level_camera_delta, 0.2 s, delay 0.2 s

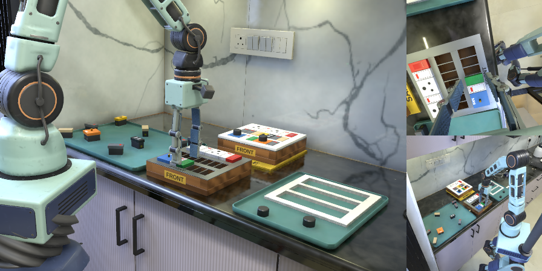R -33 345 1026, 0 100 0, -62 0 -79, 56. Base. Camera 421, 1 28 96, 100 -3 0

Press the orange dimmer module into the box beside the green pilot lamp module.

R445458555500506501500
